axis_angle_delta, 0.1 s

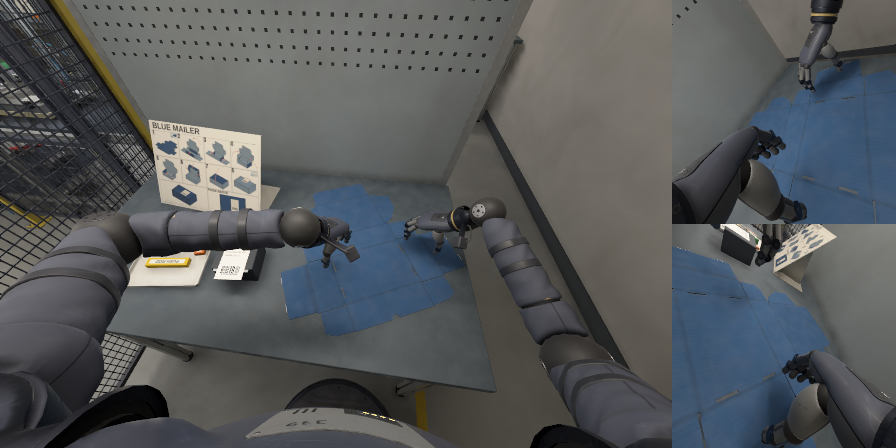R 566 -227 67, -1 -2 -100, 55 84 -3, 79, tips 15 0 125, 21 94 125, 4 94 125, -12 95 122, -28 96 107. L 471 32 141, -2 1 -100, -89 46 2, 79, tips 15 0 125, 21 -94 125, 4 -94 125, -12 -95 122, -28 -96 107. Base. Head 4 51. Camera 126 6 680, 63 5 -78, 8 -100 0

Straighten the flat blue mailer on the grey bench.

right position: 0.0 0.0 -0.4; gripper: 8.0; thumb: 0.0 0.0 0.0; index: 0.0 0.0 0.0; middle: 0.0 0.0 0.0; ring: 0.0 -0.1 0.0; little: 0.1 0.1 0.0
left position: -1.1 1.9 -5.3; rotation: -0.01 0.14 -0.99 3.5; gripper: 7.9; thumb: 0.0 0.0 0.0; middle: 0.0 0.0 0.0; ring: 0.0 0.0 0.0; little: 0.1 -0.1 0.0
